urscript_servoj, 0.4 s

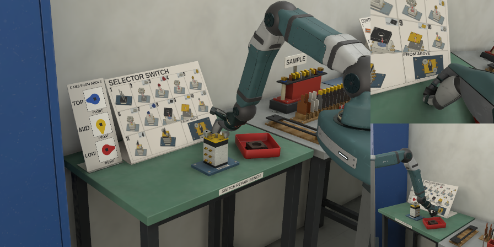R joints 69 67 94 -28 46, 319 -589 19, 51 -13 -85, -25 -97 0, 7, tips 15 30 124, 16 60 125, 7 44 70. Torso joints 777. Base. Camera 698 1120 757, -16 -92 -36, -99 17 0
servoj([1.2105, 1.1636, 1.6375, -0.4813, 0.7993])
rq_move(235)
set_thumb([0.015, 0.030, 0.124])
set_index([0.016, 0.060, 0.125])
set_middle([0.007, 0.044, 0.070])
set_torso([0.777])
set_base([0.000, 0.000, 0.0000])

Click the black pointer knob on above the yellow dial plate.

servoj([1.2109, 1.1337, 1.6564, -0.4701, 0.7990])
rq_move(255)
set_thumb([0.016, 0.041, 0.121])
set_index([0.017, 0.051, 0.122])
set_middle([0.007, 0.044, 0.065])
set_base([0.000, 0.000, -0.0003])
